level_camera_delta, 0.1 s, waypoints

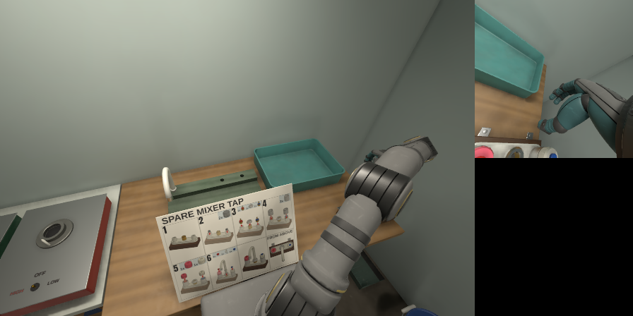R 505 544 526, 1 100 1, 16 -1 99, 43, tips 13 12 105, 20 68 106, 5 68 105. Base. Camera 761, 0 68 73, 100 0 0

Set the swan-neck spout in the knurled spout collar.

R430480520500488500489t501510499i500493499m500493499 B500501500
